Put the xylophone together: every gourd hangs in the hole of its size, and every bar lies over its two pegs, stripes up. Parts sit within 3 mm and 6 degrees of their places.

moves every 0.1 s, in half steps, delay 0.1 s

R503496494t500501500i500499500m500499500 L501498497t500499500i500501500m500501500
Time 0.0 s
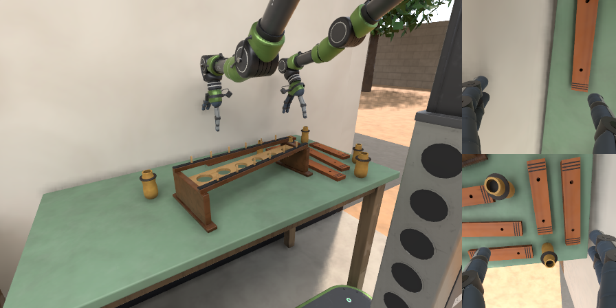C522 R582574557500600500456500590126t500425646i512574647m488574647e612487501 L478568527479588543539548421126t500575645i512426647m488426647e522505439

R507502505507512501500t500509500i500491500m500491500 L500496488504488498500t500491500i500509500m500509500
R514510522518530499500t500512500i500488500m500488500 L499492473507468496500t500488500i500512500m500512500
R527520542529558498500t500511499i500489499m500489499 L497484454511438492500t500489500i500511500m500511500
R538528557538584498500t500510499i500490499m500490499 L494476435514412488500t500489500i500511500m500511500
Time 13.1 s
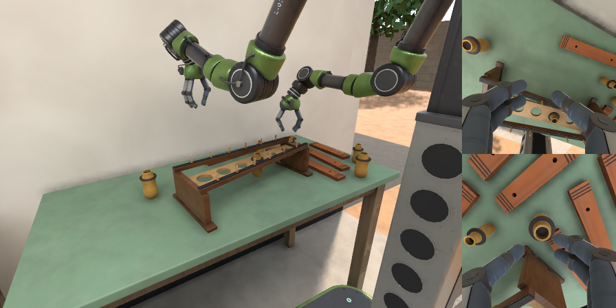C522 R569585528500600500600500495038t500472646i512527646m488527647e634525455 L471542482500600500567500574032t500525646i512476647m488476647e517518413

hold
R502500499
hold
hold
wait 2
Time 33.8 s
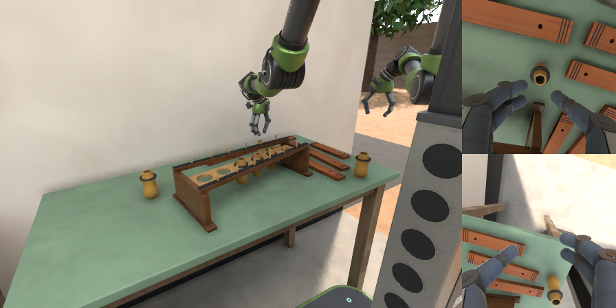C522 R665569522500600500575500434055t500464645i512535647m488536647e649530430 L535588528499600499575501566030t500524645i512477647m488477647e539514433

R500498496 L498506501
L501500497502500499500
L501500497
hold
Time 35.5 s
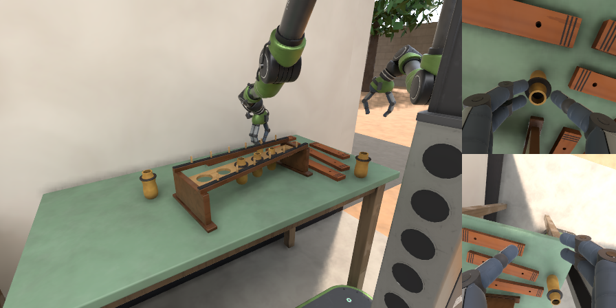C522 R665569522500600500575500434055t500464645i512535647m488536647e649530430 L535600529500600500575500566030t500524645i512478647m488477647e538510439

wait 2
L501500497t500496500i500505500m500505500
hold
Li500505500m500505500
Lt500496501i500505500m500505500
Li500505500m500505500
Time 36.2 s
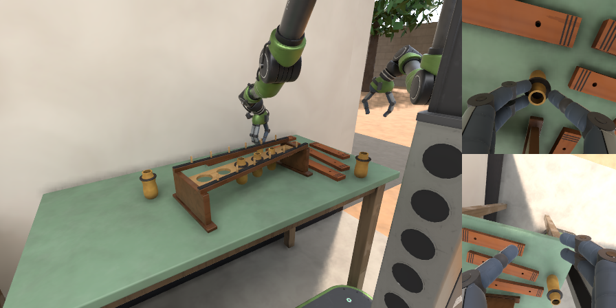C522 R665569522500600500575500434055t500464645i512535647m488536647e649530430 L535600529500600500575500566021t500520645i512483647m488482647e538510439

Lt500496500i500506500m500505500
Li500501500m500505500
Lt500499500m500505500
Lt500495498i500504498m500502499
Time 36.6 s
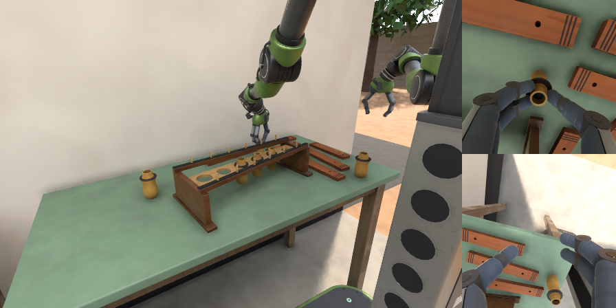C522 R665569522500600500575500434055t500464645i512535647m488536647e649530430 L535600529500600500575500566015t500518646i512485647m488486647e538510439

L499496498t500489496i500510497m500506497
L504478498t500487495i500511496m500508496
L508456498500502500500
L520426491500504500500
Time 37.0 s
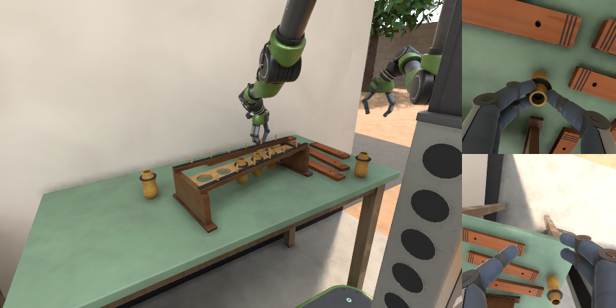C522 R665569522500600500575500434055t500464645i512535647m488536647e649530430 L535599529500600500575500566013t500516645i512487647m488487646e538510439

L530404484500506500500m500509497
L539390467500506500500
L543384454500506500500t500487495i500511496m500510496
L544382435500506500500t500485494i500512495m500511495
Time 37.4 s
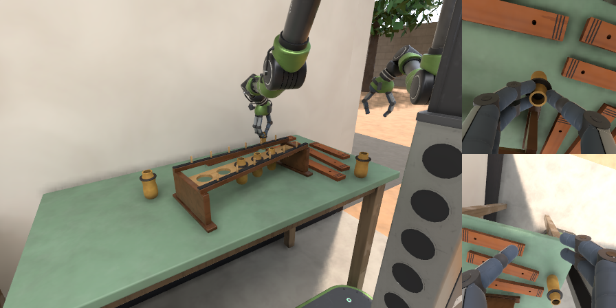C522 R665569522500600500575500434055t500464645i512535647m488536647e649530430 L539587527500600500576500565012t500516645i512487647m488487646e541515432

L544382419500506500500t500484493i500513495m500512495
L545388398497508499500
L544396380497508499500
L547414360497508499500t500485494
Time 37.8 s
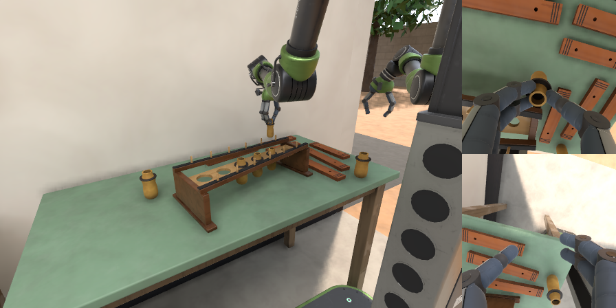C522 R665569522500600500575500434055t500464645i512535647m488536647e649530430 L546569517500600501579500562012t500516645i512487647m488487646e544522420

L545440348
L542490352499506498500
L534538370
L523572408
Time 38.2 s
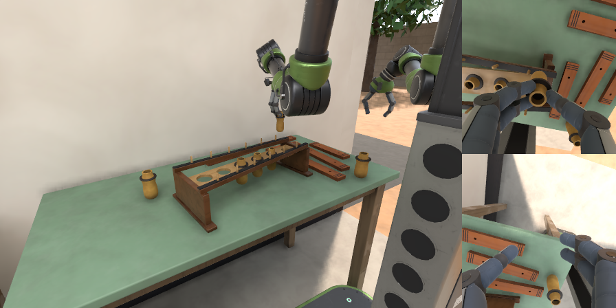C522 R665569522500600500575500434055t500464645i512535647m488536647e649530431 L553558496500600501581500559011t500516645i512487647m488487646e548528402

L512578448
L505560477
hold
L500514496
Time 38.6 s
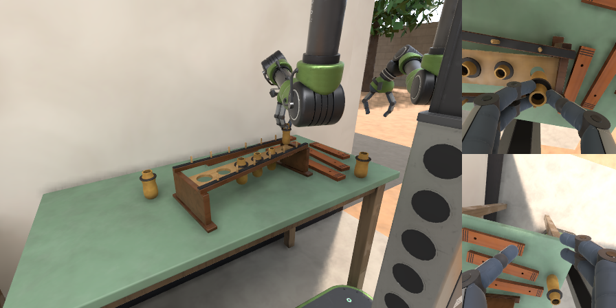C522 R664568522500600500575500434055t500464645i512535647m488536647e649530431 L555569484500600500581499558011t500516645i512487647m488487646e549530390

hold
hold
hold
L498508496499500503500
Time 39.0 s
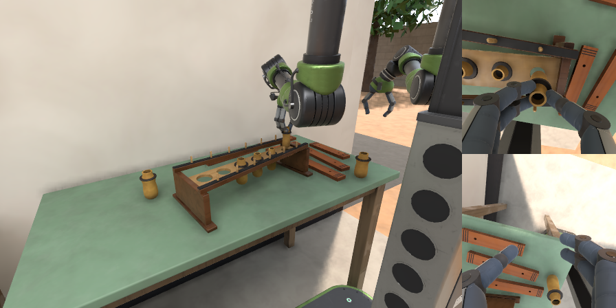C522 R665569522500600500575500434055t500464645i512535647m488536647e649530431 L556571484501600500581499558011t500516645i512487647m488487646e549530389

L496518497498500505500
L497534499
L499546498
L499558498499500503500
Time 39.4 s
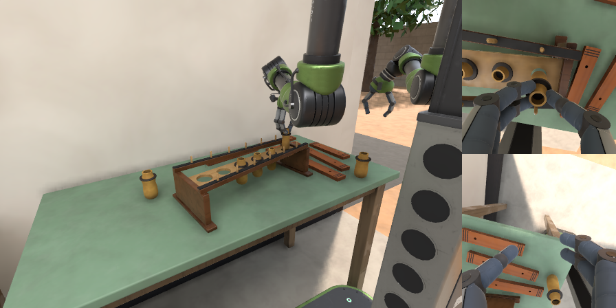C522 R665569522500600500575500434055t500464645i512535647m488536647e649530431 L555573484499600499581501558011t500516645i512487647m488487646e549530389

L500564496
L498562496
L501554497
L499542498
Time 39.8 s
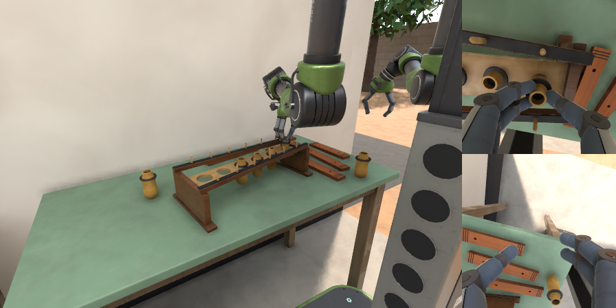C522 R665569522500600500575500434055t500464645i512535647m488536647e649530431 L555584484498600499581503558011t500516645i512487647m488487646e550530388

L499530498
L499518498
hold
L501502497
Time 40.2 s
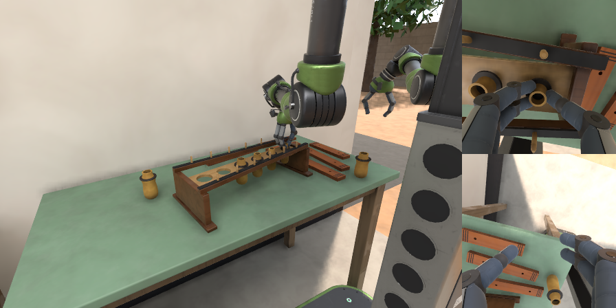C522 R665569522500600500575500434055t500464645i512535647m488536647e649530431 L555588484498600499581503558011t500516645i512487647m488487646e550530388

hold
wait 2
L499500498t500489496i500509496m500510496
L499502498t500496499i500503499m500503499
Lt500501500i500499500m500499500
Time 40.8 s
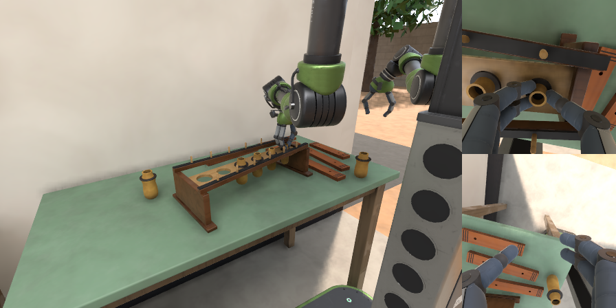C522 R665569522500600500575500434055t500464645i512535647m488536647e649530431 L555589484498600499581503558012t500516645i512487647m488487646e550530388

L501496497500502500500t500502500i500498500m500498500
L509472500500504500500t500503500i500497500m500497500
L525446504500508500500t500504500i500496500m500496500
L566434516500520500500t500513500i500486500m500487500
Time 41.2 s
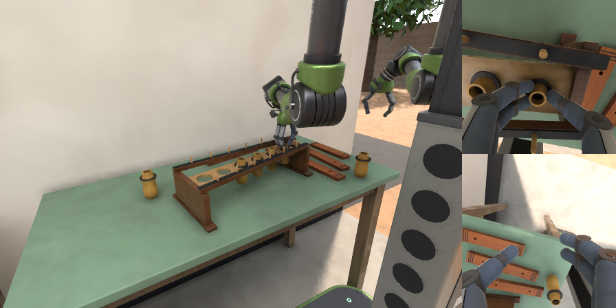C522 R664569522500600500575500434055t500464645i512535647m488536647e649530431 L556587484498600499582503557018t500519645i512484647m488483647e550530388

L612442525499534498500t500510500i500488500m500489500
L653464526499548498500
L675484520501556497500
L685502504501562497500
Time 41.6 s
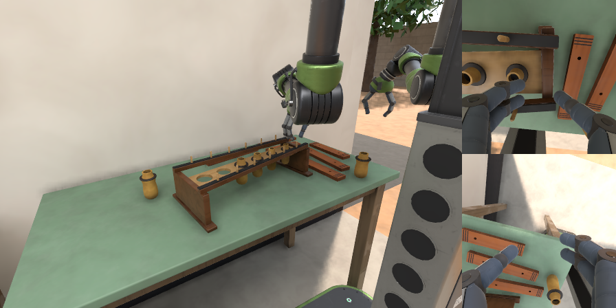C522 R664569522500600500575500434055t500464645i512535647m488536647e649530431 L572579488498600499591503542040t500529645i512472647m488473647e552529396

L687514487500564496500
L685522463500568496500
L679526443500568496500
L665526423500568496500
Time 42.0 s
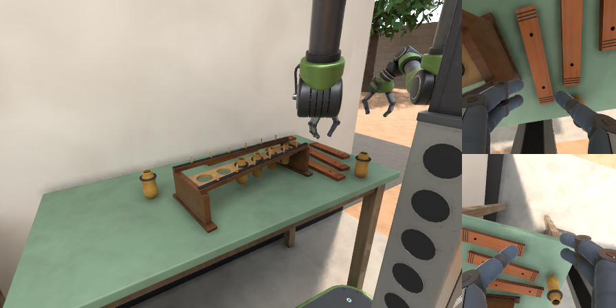C522 R665569522500600500575500434055t500464645i512535647m488536647e649530431 L597581487498600500599502514041t500529645i512472647m488472647e556528402

L649524410500564496500
L619518410500554496500
L588512420501542497500
L554506445501528497500
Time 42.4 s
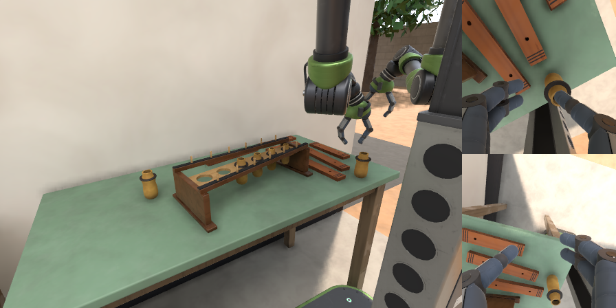C522 R665569522500600500575500434055t500464645i512535647m488536647e649530431 L623585474499600500597501476041t500529645i512472647m488472647e563527403

hold
L508502486499506498500
hold
hold
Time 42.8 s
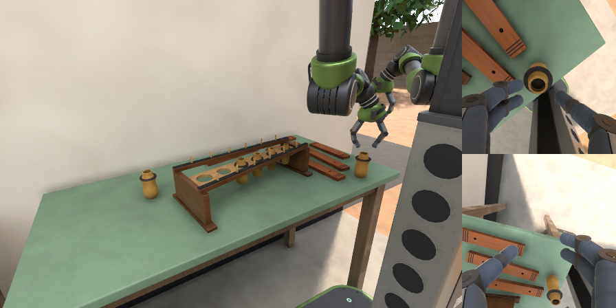C522 R665569522500600500575500434055t500464645i512535647m488536647e649530431 L628585469500600501595500468041t500529645i512471647m488472647e564527402

hold
L500514496
L500530496
L499544494
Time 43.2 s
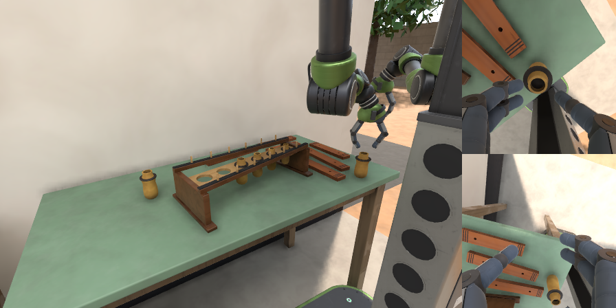C522 R665569522500600500575500434055t500464645i512535647m488536647e649530431 L628586469500600500595500468041t500529645i512471647m488472647e564527402

L498548496
L498542496500500500500
L499532498
L499520498
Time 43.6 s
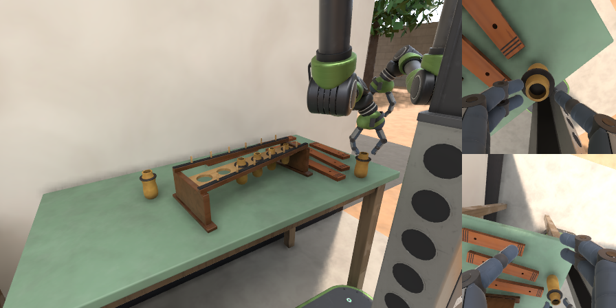C522 R665569522500600500575500434055t500464645i512535647m488536647e649530431 L628593468500600500595500468041t500529645i512471647m488472647e564527403

hold
hold
hold
hold
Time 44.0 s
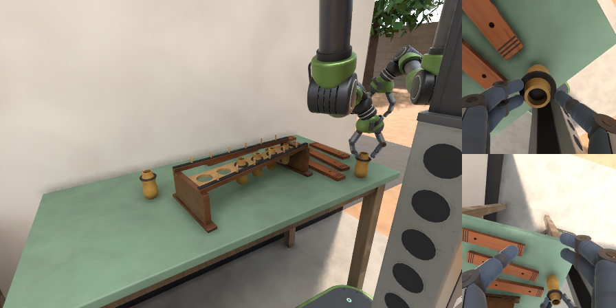C522 R665569522500600500575500434055t500464645i512535647m488536647e649530431 L628595469500600500595500468041t500529645i512471647m488472647e564526403

L499500498t500496500i500506500m500505500
hold
Lt500496501i500506500m500505500
Lt500496501i500506500m500505500
Lt500495500i500506500m500505500
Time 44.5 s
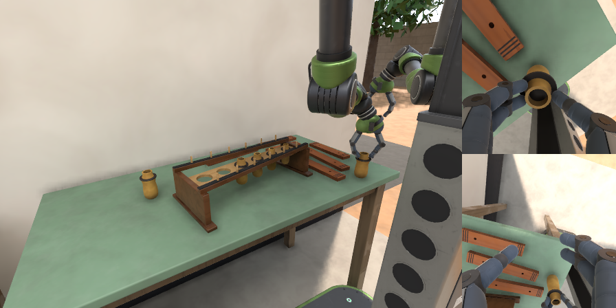C522 R665569522500600500575500434055t500464645i512535647m488536647e649530431 L628595469500600500595500468030t500525646i512478647m488478647e564526403

Lt500494500i500506500m500505500
Lt500498499i500502499m500501499
Lt500492497i500506497m500505498
Lt500486495i500511496m500510497
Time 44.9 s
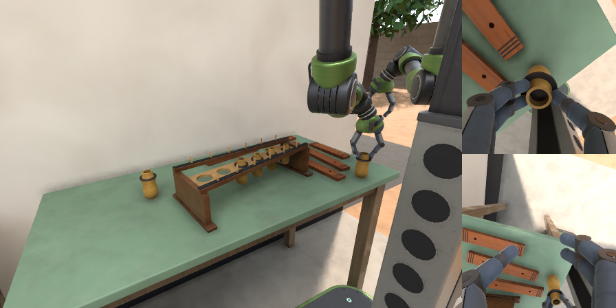C522 R665569522500600500575500434055t500464645i512535647m488536647e649530431 L628595469500600500595500468026t500523646i512480647m488479646e564526403

L498496496t500483493i500514495m500513496
L485476494500496500500t500484494
L467452490500490500500
L431430483500478500500
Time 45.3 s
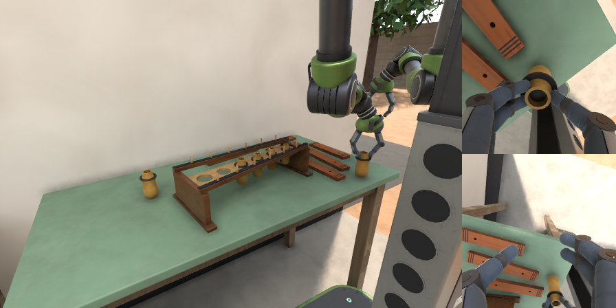C522 R665569522500600500575500434055t500464645i512535647m488536647e649530431 L627593468500600500595500469024t500521645i512480647m488480646e563527402

L397418474500468500500
L368410467500460500500
L351408465501454502500
L343408463501452502500
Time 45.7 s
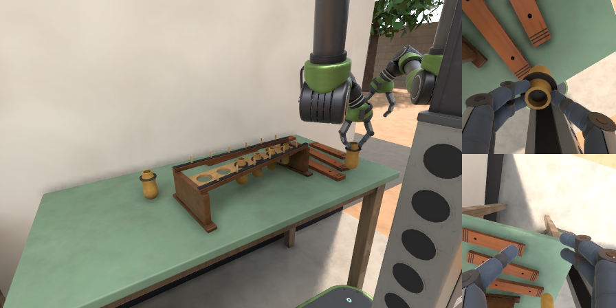C522 R665569522500600500575500434055t500464645i512535647m488536647e649530431 L609580465501600500599499487024t500521645i512480647m488480646e554529389

L338412463499450503500
L337414461498448501500
L336418462498448501500
L338422463499448503500
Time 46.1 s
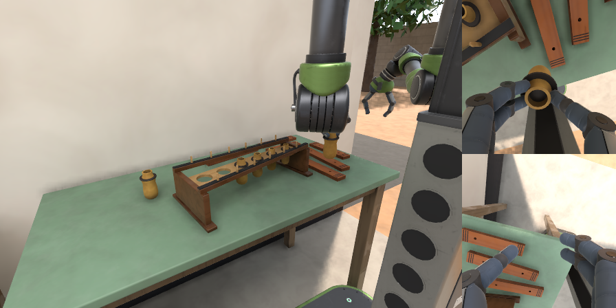C522 R665569522500600500575500434055t500464645i512535647m488536647e649530431 L585567460501600500599499514024t500521645i512480647m488480646e548529375

L343426463499450503500
L350432463499452503500
L356438465499454503500
L361446467499456503500
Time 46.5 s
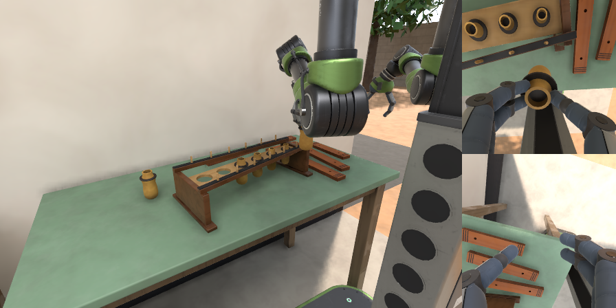C522 R664569522500600500575500434055t500464645i512535647m488536647e649530431 L564557455501600500593499536024t500521645i512480647m488480646e550529367

L365450469499458503500
L366456468499458503500
L367458470499460503500
L365464469499458503500
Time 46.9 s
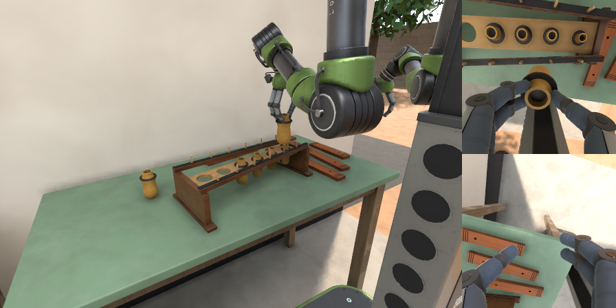C522 R665569522500600500575500434055t500464645i512535647m488536647e649530431 L543549450501600500583499556024t500521645i512480647m488480646e555528366

L360468469499458503500
L355476468500456500500
L348486467500454500500
L341508464498450501500
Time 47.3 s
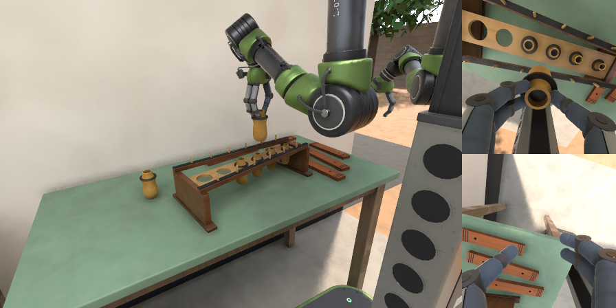C522 R664569522500600500575500434055t500464645i512535647m488536647e649530431 L519544446501600500565499576024t500521645i512480647m488480646e557529374

L341536464499450503500
L364574467499458503500
L395606475499468503500
L437616484499480503500t500486495i500514495m500514495
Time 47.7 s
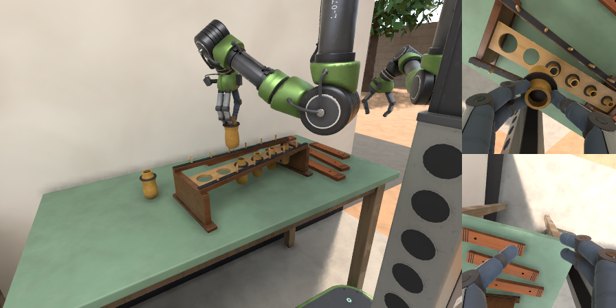C522 R664569522500600500575500434055t500464645i512535647m488536647e649530431 L497553441501600500546499589024t500521645i512480647m488480646e554530379

L467604490
L488572495
hold
hold
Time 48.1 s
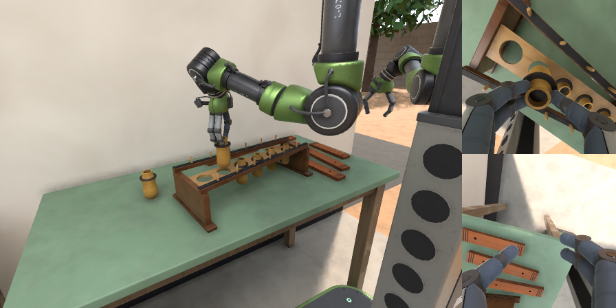C522 R664568522500600500575500434055t500464645i512535647m488536647e649530431 L493565440500600500542500591024t500521645i512480646m488480646e556530378

hold
hold
L499500498
L499502498
L501510497498500501500
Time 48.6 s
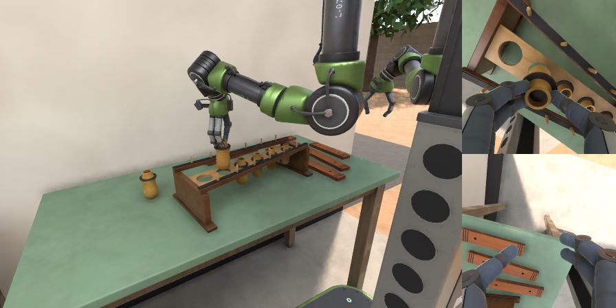C522 R664569522500600500575500434055t500464645i512535647m488536647e649530431 L493567440500600500542500591024t500521645i512480646m488480646e556530378

L501520497496500502500
L502540499
L502556499496500502500
L501572497
